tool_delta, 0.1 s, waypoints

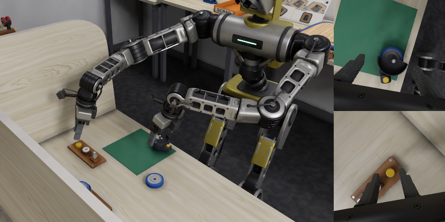R -311 763 1055, -31 95 -6, -21 0 98, 38. L -10 765 1046, -25 94 23, 67 -1 75, 94. Camera 835, 1 53 85, 100 -2 0

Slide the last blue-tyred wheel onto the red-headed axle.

R500500500 L491483488500500502500
